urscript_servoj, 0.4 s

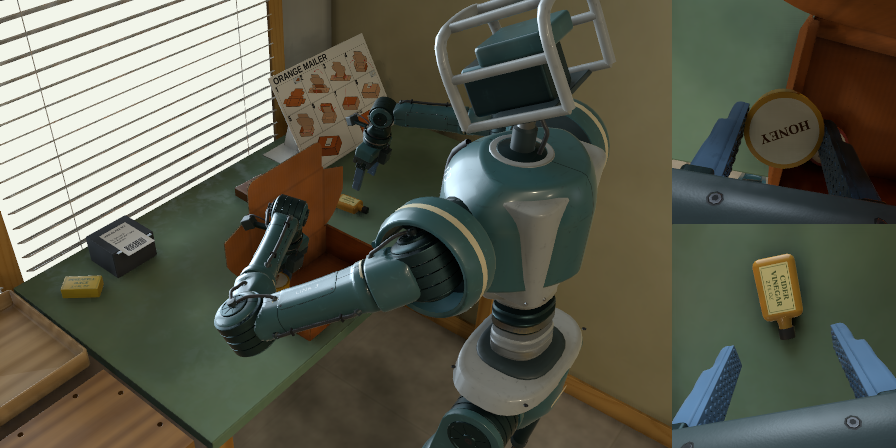R joints 56 44 -60 71 63 -74 14, 582 -334 112, 23 3 -97, 15 -99 1, 72. L joints 57 35 -73 104 52 -88 65, 468 126 127, 22 0 -97, 0 -100 0, 55. Torso joints 486. Base. Camera -379 972 1165, 50 -62 -60, -78 -63 0
servoj([0.9784, 0.7703, -1.0460, 1.2460, 1.0920, -1.2966, 0.2381]) # right
rq_move(87) # right
servoj([0.9991, 0.6051, -1.2812, 1.8175, 0.9033, -1.5316, 1.1267]) # left
rq_move(129) # left
set_torso([0.486])
set_base([0.000, 0.000, 0.0000])

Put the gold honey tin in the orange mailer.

servoj([0.9776, 0.7709, -1.0458, 1.2465, 1.0923, -1.2960, 0.2379]) # right
servoj([1.0063, 0.3129, -1.3386, 1.7377, 0.8276, -1.6330, 1.3069]) # left
rq_move(163) # left
